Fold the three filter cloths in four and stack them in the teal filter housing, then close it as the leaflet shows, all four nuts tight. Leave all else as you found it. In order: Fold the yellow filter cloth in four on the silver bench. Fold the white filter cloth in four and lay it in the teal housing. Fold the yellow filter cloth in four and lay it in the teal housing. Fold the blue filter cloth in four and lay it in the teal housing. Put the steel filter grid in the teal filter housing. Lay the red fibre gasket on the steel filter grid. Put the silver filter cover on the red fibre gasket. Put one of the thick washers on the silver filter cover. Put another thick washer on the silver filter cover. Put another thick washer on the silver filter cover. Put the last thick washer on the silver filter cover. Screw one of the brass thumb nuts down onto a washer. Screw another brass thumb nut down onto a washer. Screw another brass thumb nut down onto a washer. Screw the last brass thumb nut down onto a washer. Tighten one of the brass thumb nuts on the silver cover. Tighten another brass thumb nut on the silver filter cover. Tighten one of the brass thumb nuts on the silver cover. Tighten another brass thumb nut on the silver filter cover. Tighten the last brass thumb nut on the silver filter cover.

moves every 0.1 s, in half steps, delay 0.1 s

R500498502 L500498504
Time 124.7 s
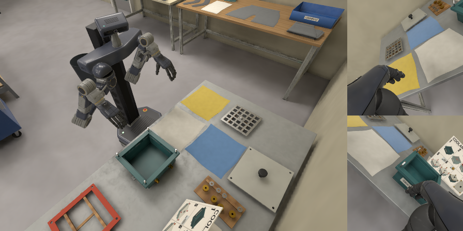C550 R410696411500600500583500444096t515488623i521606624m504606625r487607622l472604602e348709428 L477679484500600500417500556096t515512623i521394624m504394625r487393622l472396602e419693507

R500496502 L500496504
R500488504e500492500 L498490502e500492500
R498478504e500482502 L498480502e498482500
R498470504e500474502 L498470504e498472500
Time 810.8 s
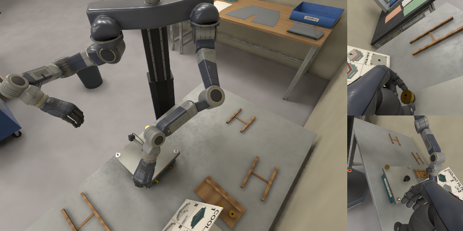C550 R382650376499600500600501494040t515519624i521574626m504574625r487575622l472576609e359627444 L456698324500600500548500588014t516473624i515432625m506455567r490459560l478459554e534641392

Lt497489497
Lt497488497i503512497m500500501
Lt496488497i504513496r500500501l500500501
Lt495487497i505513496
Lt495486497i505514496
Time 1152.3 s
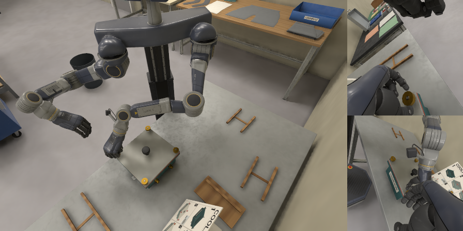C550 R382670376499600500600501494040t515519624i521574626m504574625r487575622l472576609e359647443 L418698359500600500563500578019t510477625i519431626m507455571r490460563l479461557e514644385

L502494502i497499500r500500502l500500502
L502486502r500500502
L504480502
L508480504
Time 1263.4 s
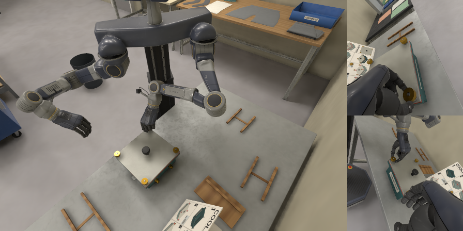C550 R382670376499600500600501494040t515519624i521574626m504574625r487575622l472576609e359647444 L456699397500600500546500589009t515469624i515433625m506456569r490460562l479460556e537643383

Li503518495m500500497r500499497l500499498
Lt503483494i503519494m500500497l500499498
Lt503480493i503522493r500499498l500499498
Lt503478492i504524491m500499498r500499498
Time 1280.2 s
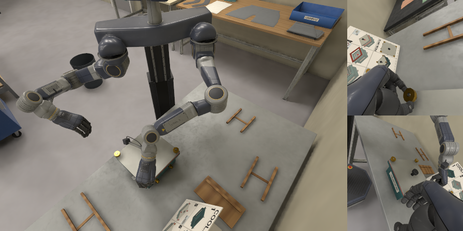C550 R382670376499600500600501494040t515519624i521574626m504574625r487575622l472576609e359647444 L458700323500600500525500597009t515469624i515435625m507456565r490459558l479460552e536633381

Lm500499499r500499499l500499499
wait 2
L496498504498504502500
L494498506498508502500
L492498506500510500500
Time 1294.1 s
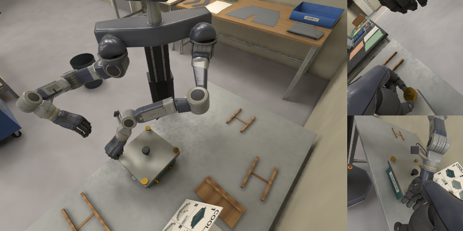C550 R382670376499600500600501494040t515519624i521574626m504574625r487575622l472576609e359647444 L420700358501600500582500558008t516468624i516435625m506456565r490459558l478460553e519635382

Lm500499498r500499499l500499499
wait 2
L498498508500502502500r500499499
L496498510500506502500
L494498512500508500500
L495498514502508500500
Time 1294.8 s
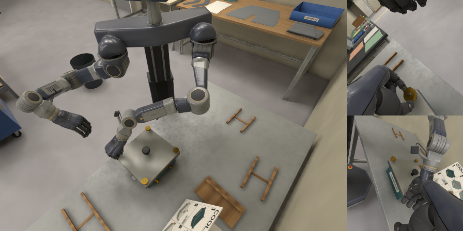C550 R382670376499600500600501494040t515519624i521574626m504574625r487575622l472576609e359647444 L420700358500600500583500556008t516468624i515435625m506455563r490458556l478458551e519635382

L493498514502508500500
L493498516500508502500
Le498498500
hold
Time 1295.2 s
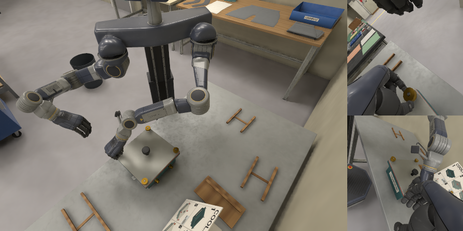C550 R382670376499600500600501494040t515519624i521574626m504574625r487575622l472576609e359647444 L420700358501600500585500553009t516468624i515435625m506455563r490457556l478458551e519635382

hold
Lt504464483i508538481
Lt505460479i509542477l500500499
Lt505459478i509542476
Li509543476
Lt505460478
hold
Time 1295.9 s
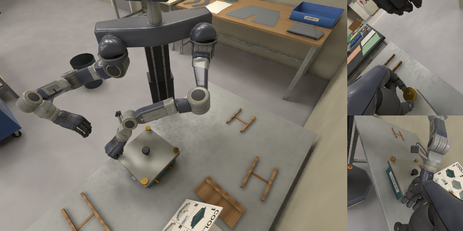C550 R382670376499600500600501494040t515519624i521574626m504574625r487575622l472576609e359647444 L420700358500600499585500553008t516467624i515435625m506455563r490457556l478459551e519635382

hold
L491498518502504500500
L489498520502506500500
L489498522
L487498525502506502500
L487498527502508502500
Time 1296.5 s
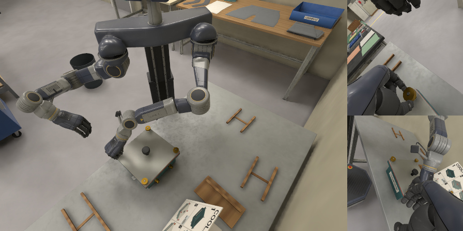C550 R382670376499600500600501494040t515519624i521574626m504574625r487575622l472576609e359647444 L420700358501600499586499552008t515467624i515434625m506455563r490457556l478459551e519635382

L485498529502508502500
L485498531502508502500
L483498531502508502500
L483498531
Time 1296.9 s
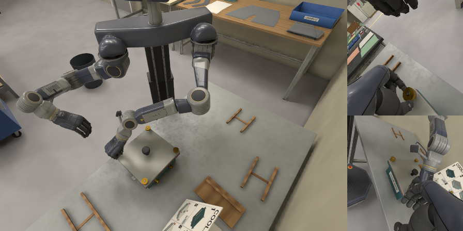C550 R382670376499600500600501494040t515519624i521574626m504574625r487575622l472576609e359647444 L420700358501600499587500550008t515467624i515434625m506455563r490457556l478459551e519635382

hold
hold
L483498533504508502500
L483498535504510502500
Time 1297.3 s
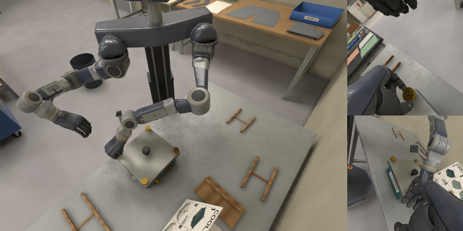C550 R382670376499600500600501494040t515519624i521574626m504574625r487575622l472576609e359647444 L420700358501600499587500549008t514467624i515434625m506455563r490457556l478459551e519635382

L481498537502512502500
L482498539502514502500
L482498541504514504500
L480498543504512504500
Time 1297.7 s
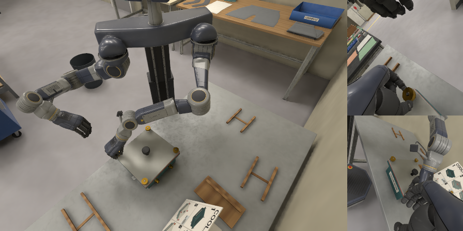C550 R383670376499600500600501494040t515519624i521574626m504574625r487575622l472576609e359647445 L420700359501600498589500545008t514467623i515433625m506455563r490457556l478459551e519635382

L480496543504510502500
hold
hold
L482498543504512504500
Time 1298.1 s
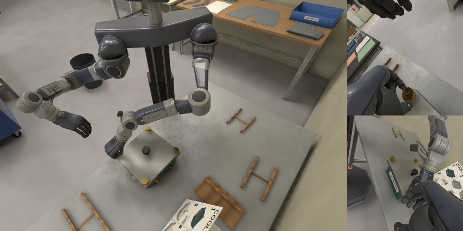C550 R382670376499600500600501494040t515519624i521574626m504574625r487575622l472576609e359647445 L420700359501600498590499544008t513467623i514433625m506455563r490457556l478459551e519635382

L482498543504516504500
L482496543504516502500
L482496543506516502500
L482498543506518502500
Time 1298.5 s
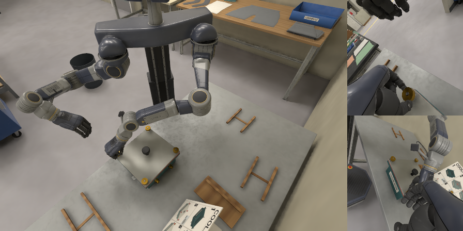C550 R382670376499600500600501494040t515519624i521574626m504574625r487575622l472576609e359647445 L420700359501600498592500539008t513466623i514432626m506455563r490457556l478459551e520636382

L484498543504518502500
Le494502502
hold
hold
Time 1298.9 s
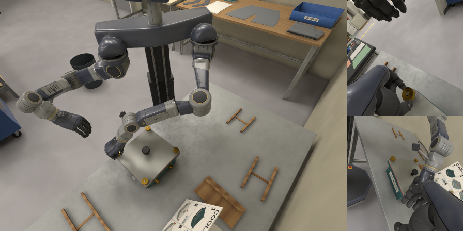C550 R382670376499600500600501494040t515519624i521574626m504574625r487575622l472576609e359647445 L420700359501600498594500535008t514466623i514432626m506455563r490457556l478459551e520636382

L484496545504512502500
L484496545504516502500
L484498545506518502500
L484498545506518502500
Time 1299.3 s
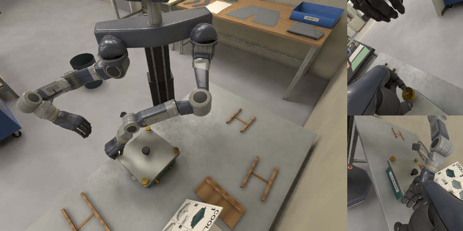C550 R382670376499600500600501494040t515519624i521574626m504574625r487575622l472576609e359647445 L420700359501600498595500531008t514466623i514432626m506455563r490457556l478459551e520636382

L486496545504518502500
L486496547504518502500
hold
hold
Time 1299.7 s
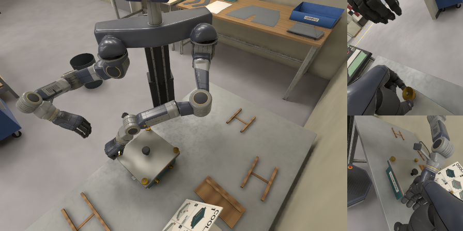C550 R382670375499600500600501494040t515519624i521574626m504574625r487575622l472576609e359647445 L420700358500600498597500525008t516466623i514431626m506455563r490457556l478459551e520637382

hold
L484498549
L484498551
L484498553
L482498555506510500500
hold
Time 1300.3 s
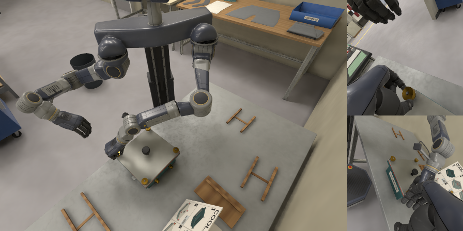C550 R382670375499600500600501494040t515519624i521574626m504574625r487575622l472576609e359647445 L420700358500600497597500525008t516466623i514431626m506455563r490457556l478459551e521637382

hold
hold
L484496549
L493496516
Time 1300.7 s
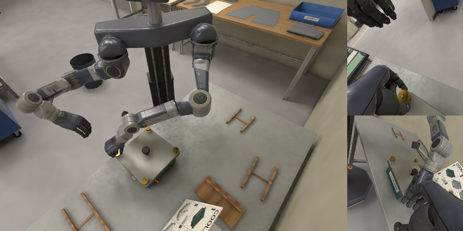C550 R382670376499600500600501494040t515519624i521574626m504574625r487575622l472576609e359647445 L419700362501600499597500523009t509467623i514432625m506455563r490457556l478459551e520638382

L502500500t510475486i504519488
L506502496t504517510i495477513m500501511r500502510l501502509
Lt505515509i496480512
Lt505512507i497485508
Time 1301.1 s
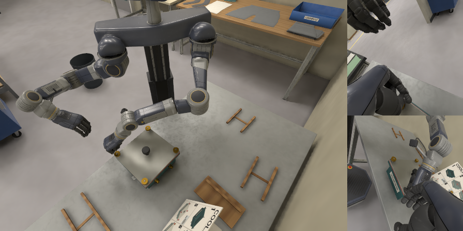C550 R382670376500600500600500494040t515519624i521574626m504574625r487575622l472576609e359647444 L417700366500600500598500521000t510448617i519461617m506456565r490458558l478459552e519638383

Lt506513506i498489506m500500503
Lt506513506i498490506
Lt506510505i499492505
Lt506507503i500493503
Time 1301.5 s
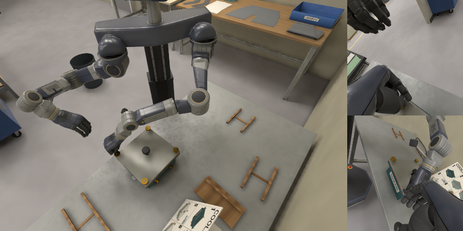C550 R382670377499600500600501494040t515519624i521574626m504574625r487575622l472576609e359647444 L417700366500600500598500521000t508450620i518456622m506457574r490459566l479461559e519638383

L502498502m500500499r500500499l500500499
L502492502t505515503i500486503
L502486502t504525504i499475505m499500500r500501500l500501500
L502478502t503530503i500469505m500500501r500500501
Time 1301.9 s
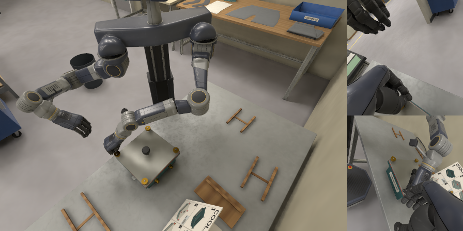C550 R382670376499600500600501494040t515519624i521574626m504574625r487575622l472576609e359647444 L417699366500600500598500521000t509451620i519456622m506457573r490459565l478461559e519638383

L502476502t503523502i499477502
L504476502500496500500i499491499
L506478498500490500500t501504500i498497499
L508478492500482500500
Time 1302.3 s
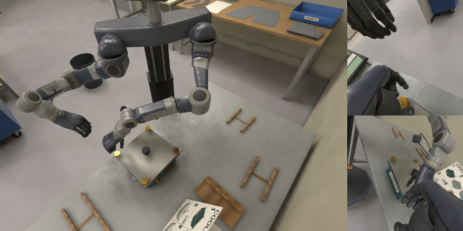C550 R382670376499600500600501494040t515519624i521574626m504574625r487575622l472576609e359647444 L417695366500600500598500522024t512480623i518426626m506457574r490460566l478461559e520636382

L510480488500474500500t502500501i499500500
L511484486500470500500i499500500e504476496
L511488486500470500500
L512492488498474500500i499500499
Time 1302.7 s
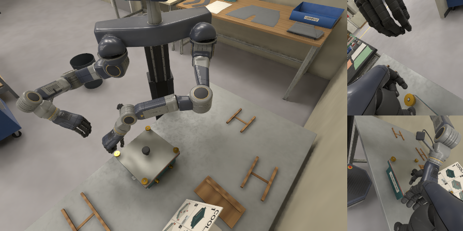C550 R382670376499600500600501494040t515519624i521574626m504574625r487575622l472576609e359647444 L419691363500600501592500539025t514481624i516425626m506457574r490460566l478461559e521632381

L508496492498480500500
hold
L502498502500498500500
hold
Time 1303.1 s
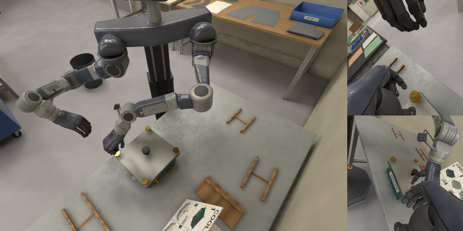C550 R382670376499600500600501494040t515519624i521574626m504574625r487575622l472576609e359647444 L420690360500600500585500552025t515481624i515426625m506457574r490460566l478461559e521630381

hold
L514494503500496500500
L528488503500490500500
L542482502500486500500
L552480504500482500500e544484496
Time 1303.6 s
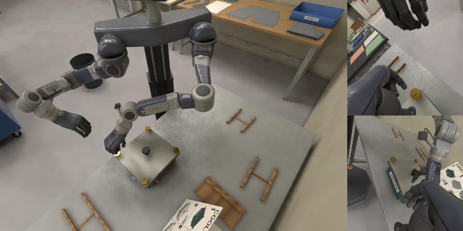C550 R382670376499600500600501494040t515519624i521574626m504574625r487575622l472576609e359647444 L423689360500600500583500555025t515481624i515426625m506457574r490460566l478461559e524629380

L564482503500478500500e546478496
L570486505500474500500
L572492505500472500500
L572496505500472500500
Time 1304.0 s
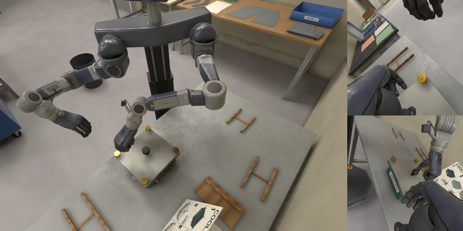C550 R382670376499600500600501494040t515519624i521574626m504574625r487575622l472576609e359647444 L436685361499600500573500568025t515481624i515426625m506457574r490460566l478461559e535626380

L574500505500472498500e546494506
L574500503500470498500
L574500503500470500500
L574500505500470500500
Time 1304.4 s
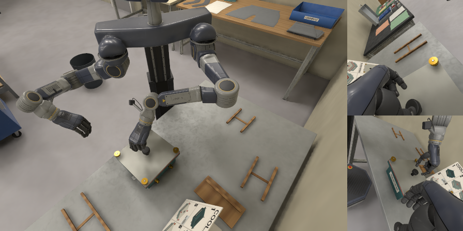C550 R382670376499600500600501494040t515519624i521574626m504574625r487575622l472576609e359647444 L450685361500600500559500581025t515481624i515426625m506457574r490460566l478461559e546625381

L576500505502470498500e547498514
L574500505502472498500e543492514
L572502503500474500500e545498518
L570506503500476500500e545504520
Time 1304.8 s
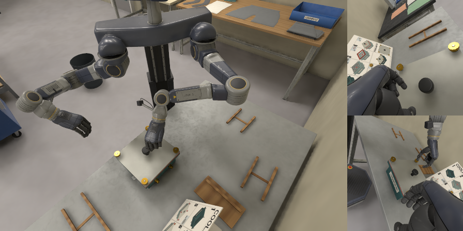C550 R382670376499600500600501494040t515519624i521574626m504574625r487575622l472576609e359647444 L468685361500600500536500593025t515481624i515426625m506457574r490460566l478461559e557625384

L570512503500476498500e541506520
L570522503500478498500e539508522
L562526504500480500500
L556526504500482500500
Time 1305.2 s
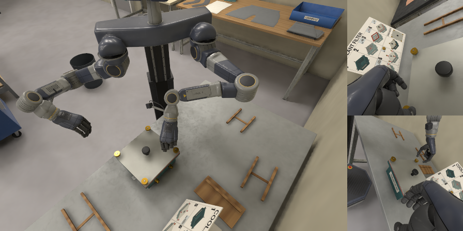C550 R382670376499600500600501494040t515519624i521574626m504574625r487575622l472576609e359647444 L484688361500600500519500598025t515481624i515426625m506457574r490460566l478461559e568627389

L544522504500488500500
L530516503500492500500
L516508501
L506502502500498498500
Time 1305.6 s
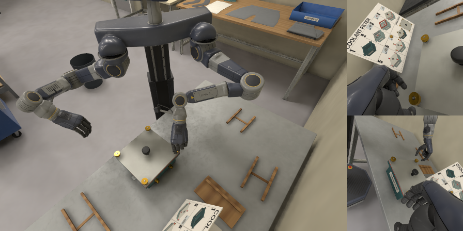C550 R382670376499600500600501494040t515519624i521574626m504574625r487575622l472576609e359647444 L493693362499600500509500600025t515481624i515426625m506457574r490460566l478461559e574630394

hold
hold
L502502502
L502506504
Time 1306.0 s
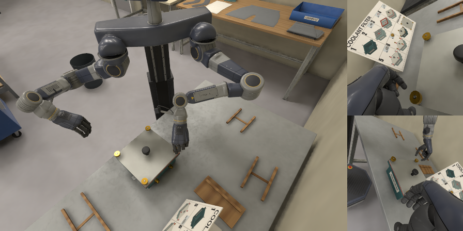C550 R382670376499600500600501494040t515519624i521574626m504574625r487575622l472576609e359647444 L494693362500600500508500600025t515481624i515426625m506457574r490460566l478461559e574630394

L502514504
L500518502e496506498
L500520502e498504498
L502520502
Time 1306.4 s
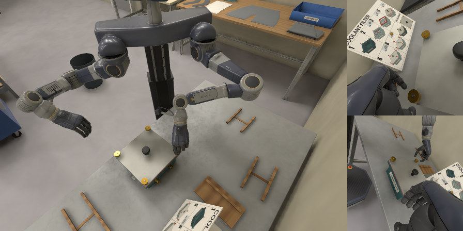C550 R382670376499600500600501494040t515519624i521574626m504574625r487575622l472576609e359647444 L494696362500600500508500600025t515481624i515426625m506457574r490460566l478461559e574631394

L502514502
L502508502
hold
hold
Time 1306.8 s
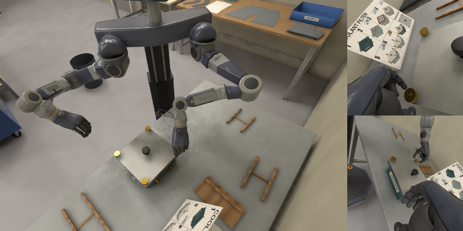C550 R382670376499600500600501494040t515519624i521574626m504574625r487575622l472576609e359647444 L494699362500600500508500600025t515481624i515426625m506457574r490460566l478461559e573633394

hold
Lt501495500i500503500
hold
Li500504500
Lt500496500i500503500
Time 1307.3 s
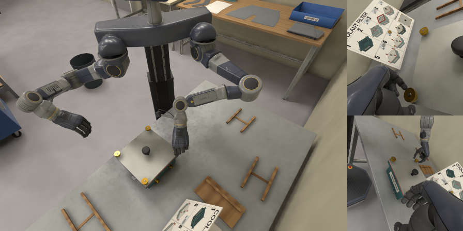C550 R382670376499600500600501494040t515519624i521574626m504574625r487575622l472576609e359647444 L494699362500600500508500600019t515476624i515428625m506457574r490460566l478461559e573633394

Lt500496500i500503500
Lt500496500i500503500
Lt500496500i500503500
Lt500496500i500503500
Lt500501500i500503500
Lt500496499
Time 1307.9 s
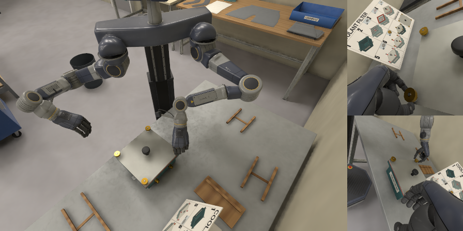C550 R382670376499600500600501494040t515519624i521574626m504574625r487575622l472576609e359647444 L494699362500600500508500600013t515472625i515433625m506457574r490460566l478461559e573633394

Lt501484495i502513496m500500498r500500498l501499498
Lt502473491i503523492m500500497r500500497
L500500504t503471489i504526490m500500497l501499497
Lt504469487i505527489m500500497r500500497
L494498504i505525489m500500497r500500497l500500498
Lt509476489i505526488m500500497r500500497l500500498
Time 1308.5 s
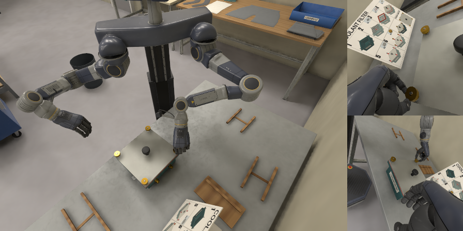C550 R383670376499600500600501494040t515519624i521574626m504574625r487575622l472576609e359647444 L495700361501600500507500600000t511461622i516440623m507457571r490459563l479460556e574633394

Lt508478490m500500497r500500497l500500498
Lt504489495i504522489m500500497l500499498
Lt505489495i505523489m500500497r500499497l500499498
Lt505488495i504524488m500500497l500499498
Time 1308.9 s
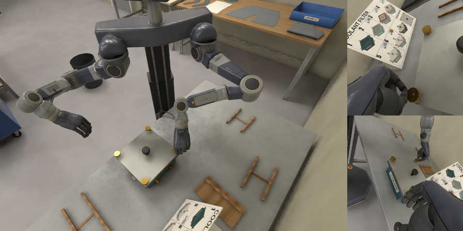C550 R382670376499600500600501494040t515519624i521574626m504574625r487575622l472576609e359647444 L495700360501600500507500600000t513447616i517444623m507456567r490460559l479460554e574633394

Lt502514508i498493502m499500509r500501508l500501507
Lt503512508i499493502
Lt504511507
Lt505509504i500503499l500500501
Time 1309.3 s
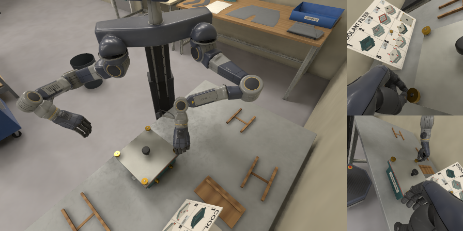C550 R382670376499600500600501494040t515519624i521574626m504574625r487575622l472576609e359647444 L495699361501600499507501600000t510448619i516438625m506457572r491460564l479461558e574633394

Lt507494498i502518495m500500498r500499498l500500498
Lt509483491i505528488m500500497r500500497
Lt509479488i506529485m500500497l501500497
Lt509480489i506528486m500500497r500500497
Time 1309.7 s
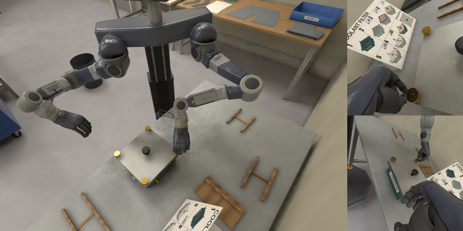C550 R382670376499600500600501494040t515519624i521574626m504574625r487575622l472576609e359647444 L495699361501600499507501600000t509449620i516441625m506457573r491460565l478461558e574633394

Lt508484491i505526487m500500497r500500497l501499498
Lr500500497l500500498
L500498506500500500500m500500497r500500497l500500498
Ll500500498
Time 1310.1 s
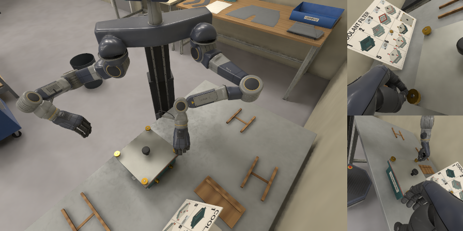C550 R382670376499600500600501494040t515519624i521574626m504574625r487575622l472576609e359647444 L495699360501600499507501600000t510444618i517445624m506455571r491460561l479460555e574633394

Lm500500497r499500497l500499498
L496498510t509484491r499499498l500499498
Lm500500497l500499498
L502498504500500500500r500499499
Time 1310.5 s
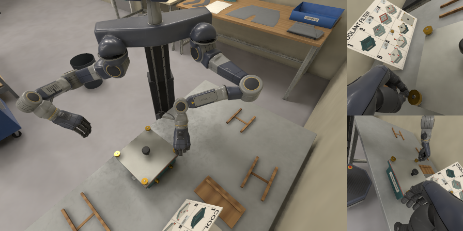C550 R382670376499600500600501494040t515519624i521574626m504574625r487575622l472576609e359647444 L495699359501600499506501600000t509444618i518448623m506453569r490460558l478459552e574633394

Lt509485491i505522488m500500497r500499499l500499499
Li505520489r500499499
Lt508485490r500499499
Li506519490r500498499
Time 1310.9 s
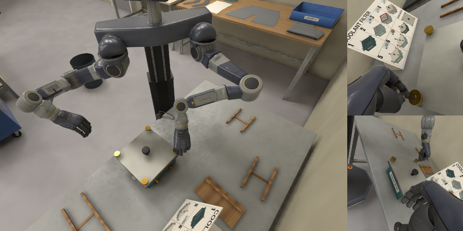C550 R382670376499600500600501494040t515519624i521574626m504574625r487575622l472576609e359647444 L496699359502600499506501600000t508444617i517450622m506452567r490459557l478458551e574633394

L502498502500500500500t508486490i506518490m500501498
Li507518491
Li507516491
Lt507487490i506515492m501501498
Lm501501499
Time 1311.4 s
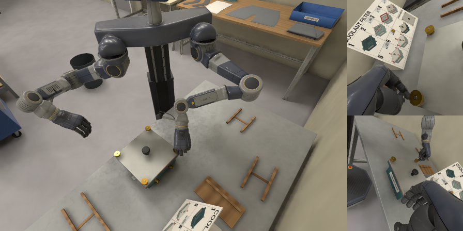C550 R382670376499600500600501494040t515519624i521574626m504574625r487575622l472576609e359647444 L496699358502600499506501600000t508445615i518453621m506453565r490457556l478458551e574633394

Lt506492494i504512495r500500501
Lt503511502i504494504m500500502r500500503l501502503
Lt499531505i502476508m500502505r500502507l500501505
Lt498534504i502471507m500503508r500502508l501502507
L500500504t503526504i500479503r500502506l500501505
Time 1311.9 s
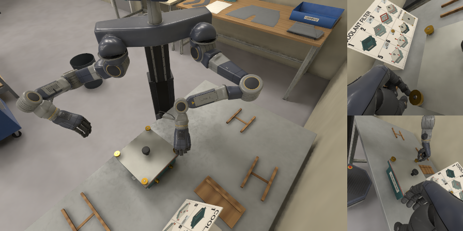C550 R382670376499600500600501494040t515519624i521574626m504574625r487575622l472576609e359647444 L496699359502600499506501600000t508456617i519445626m507454567r490458559l479460554e574633394

Lt505512502m500501504l501501503
Lt504503502i499499499r500500502
Lt503500501i499500498r500500501l500500501
Lt502499501i498501498
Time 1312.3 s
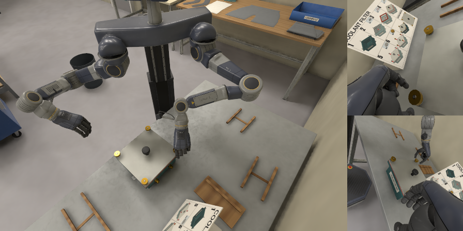C550 R382670376499600500600501494040t515519624i521574626m504574625r487575622l472576609e359647444 L496699359502600499506501600026t512482622i519425628m507456574r490460566l479461559e574633394

Lt502499501i498500498
Li498500499
Lt501500501
Lt501500501
Lt501499501i499501499
Lt501499501
hold
